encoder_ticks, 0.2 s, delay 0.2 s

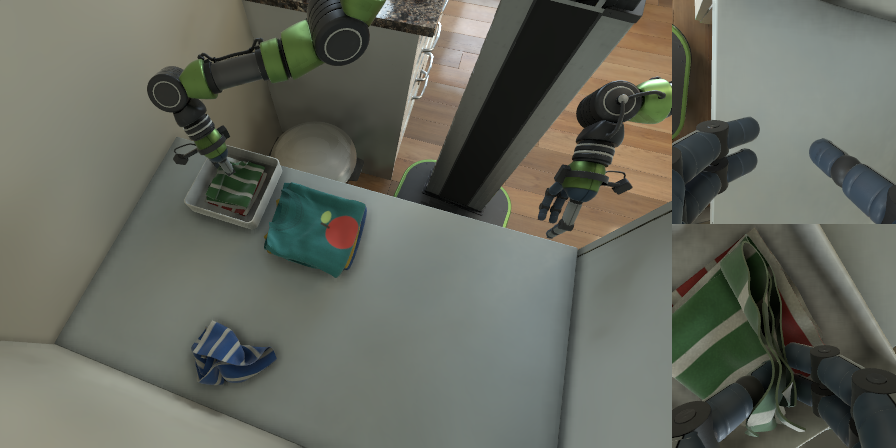R joints 53 24 61 31 -101 64, 422 -595 69, -3 -8 -100, -42 -90 9, 0, tips 0 -8 146, 12 8 148, -12 7 148. L joints -65 -42 124 -66 -72 -89, 283 147 127, 42 7 -91, 90 14 42, 33, tips 0 25 146, 12 -24 147, -12 -25 147. Torso joints 767. Base. Camera 708 -108 831, -32 -20 -93, -43 90 -5
2649,2326,2741,2405,895,2776,0,0,-8,146,12,8,148,-12,7,148,1303,1566,3458,1291,1225,1039,33,0,25,146,12,-24,147,-12,-25,147,767,0,0,2048

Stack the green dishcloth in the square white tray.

2625,2312,2743,2347,959,2806,0,0,24,125,12,-19,133,-12,-20,132,1303,1566,3458,1291,1225,1039,33,0,25,146,12,-24,147,-12,-24,147,767,0,0,2048
